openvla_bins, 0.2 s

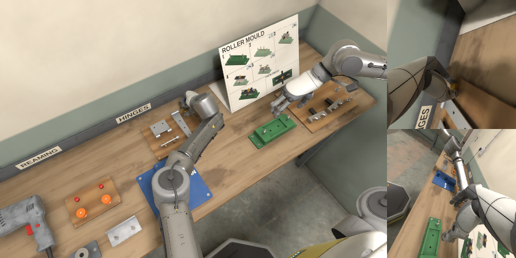R 328 -67 856, -2 51 86, -96 24 -16, 81, tips 11 3 134, 26 100 136, 7 99 135, -11 44 71. L -35 -81 1101, -44 47 77, 3 86 -51, 6, tips 16 -35 134, 17 -67 136, 7 -48 77, -11 -43 68. Camera 935, 2 -50 -86

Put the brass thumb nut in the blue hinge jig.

128 128 128 128 128 128 198 128 125 128 128 128 128 128 129 128 128 127 128 128 127 125 128 128 128 0 128 129 128 128 127 128 128 128 126 128 128 126
